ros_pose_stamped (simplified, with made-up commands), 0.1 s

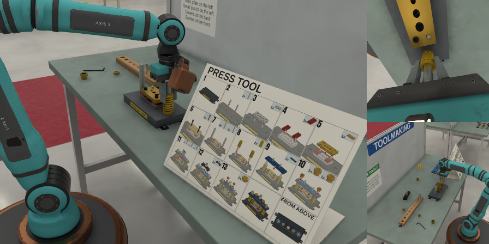R 372 -287 957, 0 0 -100, 92 -39 0, 33. Base. Camera -460 -871 1418, 74 47 -48, 54 -84 3
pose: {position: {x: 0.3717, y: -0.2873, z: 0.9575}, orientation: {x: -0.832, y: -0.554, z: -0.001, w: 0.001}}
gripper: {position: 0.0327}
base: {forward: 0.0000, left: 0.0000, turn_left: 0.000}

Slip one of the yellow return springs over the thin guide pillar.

pose: {position: {x: 0.3717, y: -0.2874, z: 0.9574}, orientation: {x: -0.832, y: -0.554, z: -0.001, w: 0.001}}
gripper: {position: 0.0457}
base: {forward: -0.0002, left: -0.0001, turn_left: 0.000}
